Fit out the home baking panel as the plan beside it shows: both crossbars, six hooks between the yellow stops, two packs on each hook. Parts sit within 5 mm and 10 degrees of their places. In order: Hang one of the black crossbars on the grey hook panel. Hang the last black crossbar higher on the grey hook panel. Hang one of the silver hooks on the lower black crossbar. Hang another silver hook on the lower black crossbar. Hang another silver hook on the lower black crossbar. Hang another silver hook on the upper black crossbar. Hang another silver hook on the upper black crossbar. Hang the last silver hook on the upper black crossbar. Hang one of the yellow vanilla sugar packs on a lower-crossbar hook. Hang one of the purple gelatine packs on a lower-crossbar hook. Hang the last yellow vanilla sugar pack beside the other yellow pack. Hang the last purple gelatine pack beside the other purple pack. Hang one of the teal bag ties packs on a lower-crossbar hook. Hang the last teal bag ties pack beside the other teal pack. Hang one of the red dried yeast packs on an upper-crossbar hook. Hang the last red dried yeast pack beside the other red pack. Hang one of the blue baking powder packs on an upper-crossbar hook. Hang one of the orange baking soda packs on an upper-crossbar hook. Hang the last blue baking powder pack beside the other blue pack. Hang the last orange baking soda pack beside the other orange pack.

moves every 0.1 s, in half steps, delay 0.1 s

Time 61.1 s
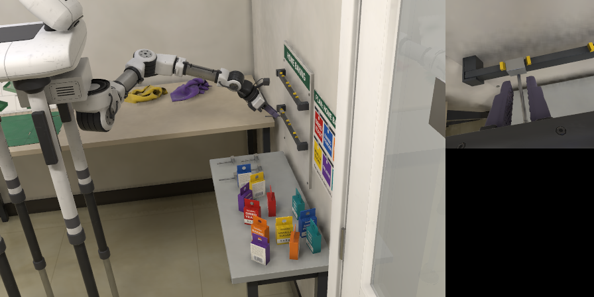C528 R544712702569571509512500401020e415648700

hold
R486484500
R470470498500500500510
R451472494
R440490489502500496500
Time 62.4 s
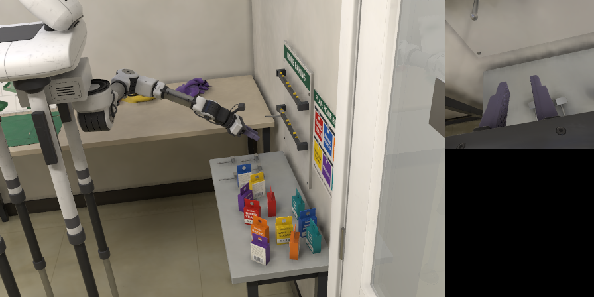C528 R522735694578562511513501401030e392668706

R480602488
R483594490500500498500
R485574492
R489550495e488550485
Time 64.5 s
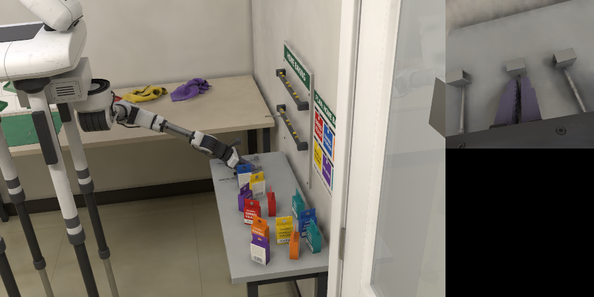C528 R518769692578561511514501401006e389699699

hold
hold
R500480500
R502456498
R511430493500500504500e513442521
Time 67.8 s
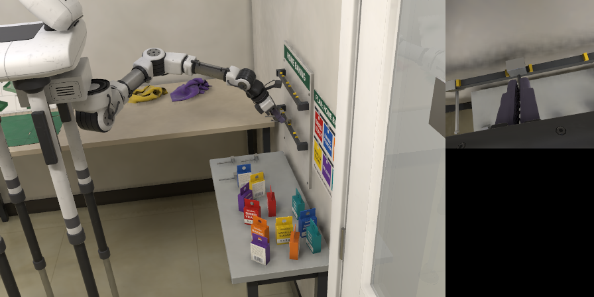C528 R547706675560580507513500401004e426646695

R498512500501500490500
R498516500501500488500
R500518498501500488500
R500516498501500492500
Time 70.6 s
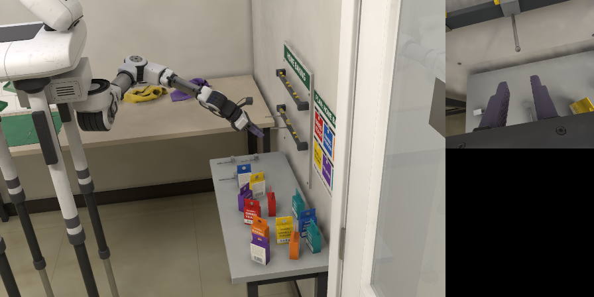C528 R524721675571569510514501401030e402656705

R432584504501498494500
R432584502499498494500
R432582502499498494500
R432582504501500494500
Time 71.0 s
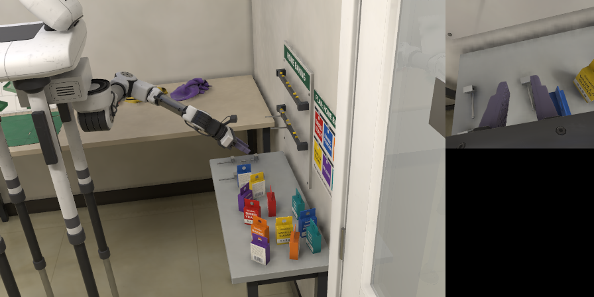C528 R510739676574566512515501401030e388673706

R434580504501500494500
R438574503501498494500e420578473
R452558502e436564473
R468540502500500496500e457538481
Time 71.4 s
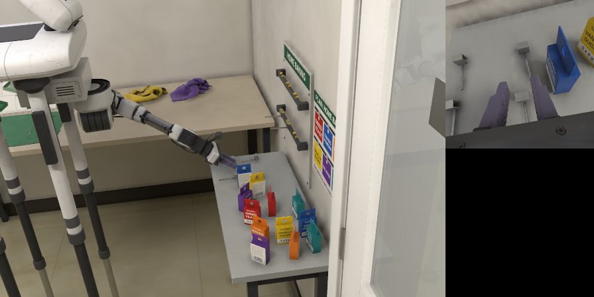C528 R496755677577562513516501401030e372689702

R484520502500500498500e479516490
hold
hold
hold
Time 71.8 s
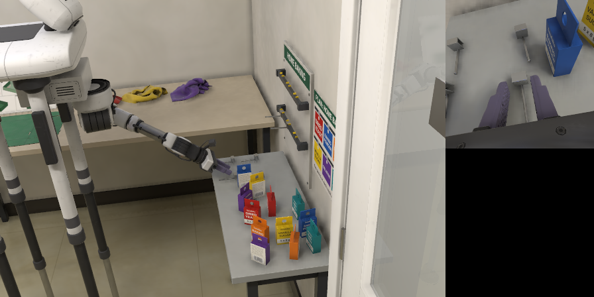C528 R492761677578561513516501401030e366695699

R500518502
R500536502
R500544500
R500538500
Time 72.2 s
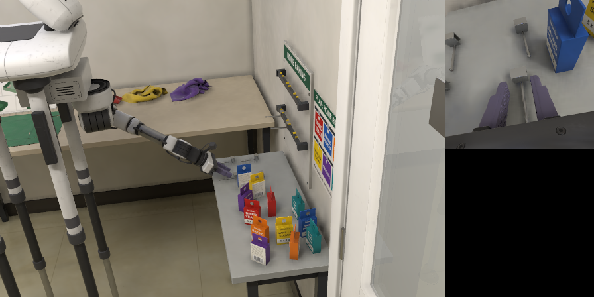C528 R492765677578561513516501401030e366697698

R498524500
hold
R500502500
R500502500500500502470
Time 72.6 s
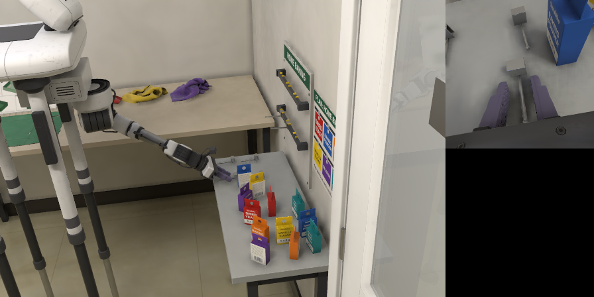C528 R492770677578561513516501401029e366701697

hold
R500500500500500500500
hold
hold
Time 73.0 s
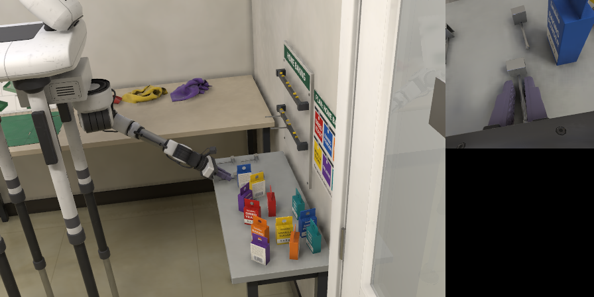C528 R492770677578561513516501401007e366700697

hold
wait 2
R500478500
R502452500
R509424495500500502500e513446525
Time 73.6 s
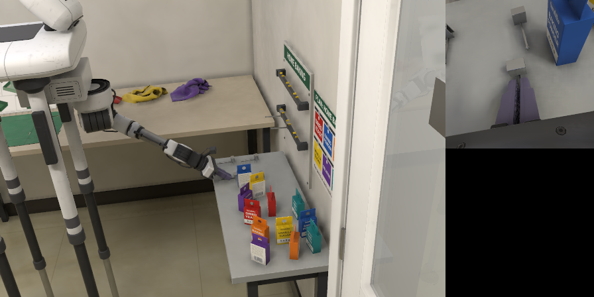C528 R492768677578561513516501401004e366699697

R521408487500500504500e530434529
R539406475499502506500e560428529
R556414465499502508500
R567422458499502510500
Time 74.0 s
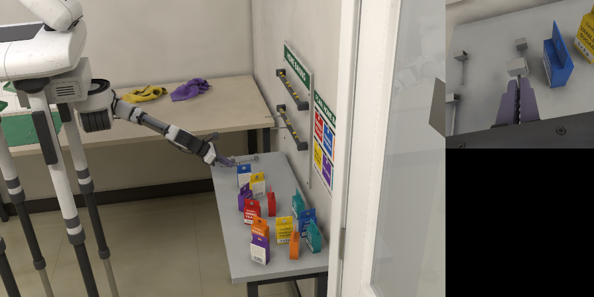C528 R496751674576563513516501401004e372686703

R571424457499500510500
R571424457499500510500
R569424457499502510500e594436493
R569424457499502510500
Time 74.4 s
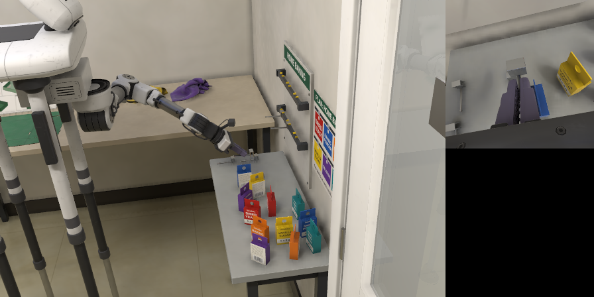C528 R511735666572569512515501401004e394672706

R570424459499502510500
R569424457499502510500
R569424457499502510500
R569424457499502510500
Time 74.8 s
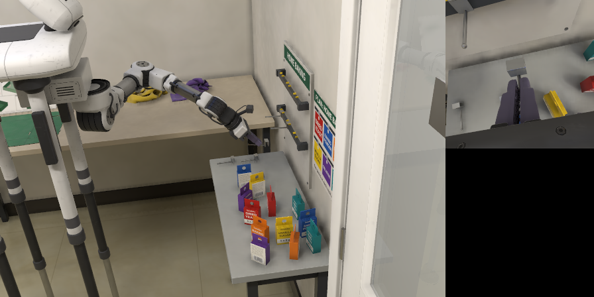C528 R525719657566574510513501401004e413658702

R572428461499502508500
R577444469499500506500
R580464480499500506500
R570488492
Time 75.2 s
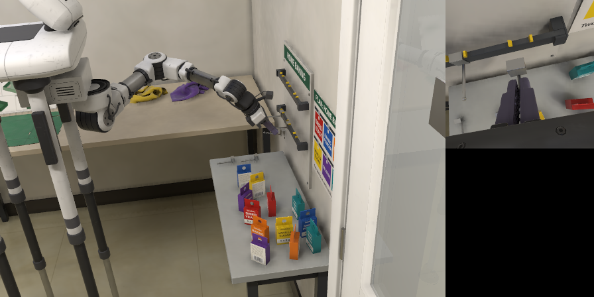C528 R540704649561579508512501401004e428649694

R550502500
R527506503
hold
hold
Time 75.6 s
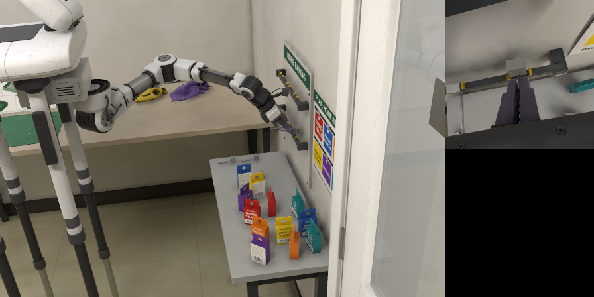C528 R551703648560580508512500401004e437651688

hold
R498508502
R498514502
R498516500498498502500
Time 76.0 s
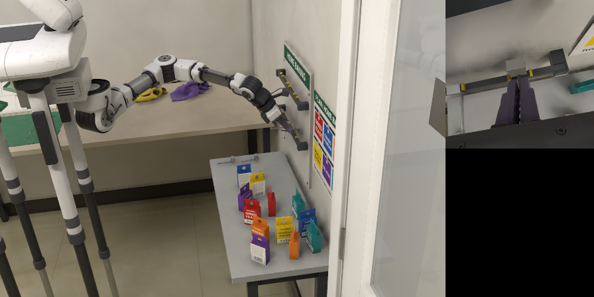C528 R551704648560580508512500401004e437651688

R498514498e504500498
R496508498500500500500
R494504501
R496506500500500496500
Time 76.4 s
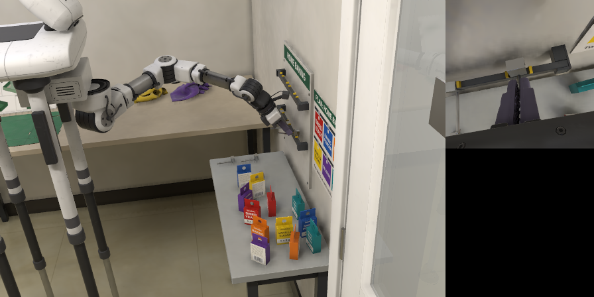C528 R551706648560580508513500401004e437651688

R498508500501500492500
R498512500501500488500
R498514500501500488500
R500516498501500490500
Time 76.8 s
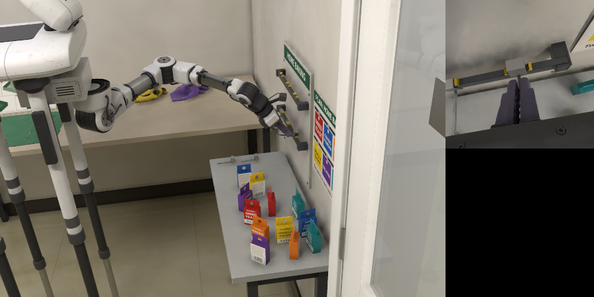C528 R550708648564577508513500401004e435653690

R500516498501500492500
R500516500501500494500
R500512500
R500506500500500498500
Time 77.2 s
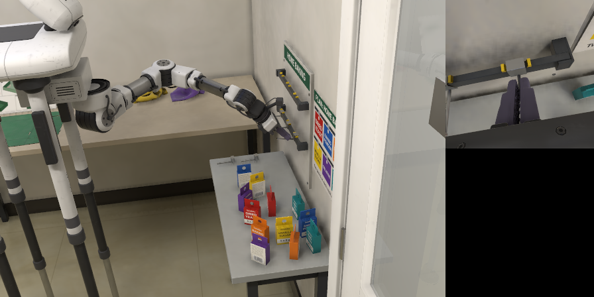C528 R550711648568572509513500401004e434657691

hold
hold
R500500502500500500516
hold
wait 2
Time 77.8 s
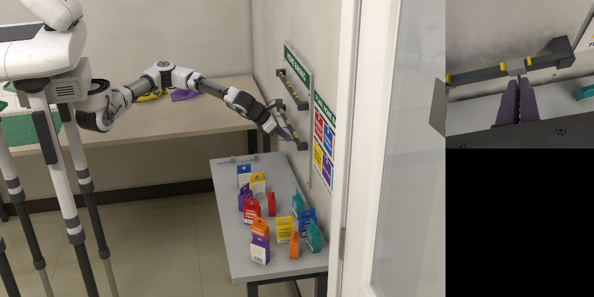C528 R550712648569572509513500401004e434657692

hold
hold
hold
hold
R484484498
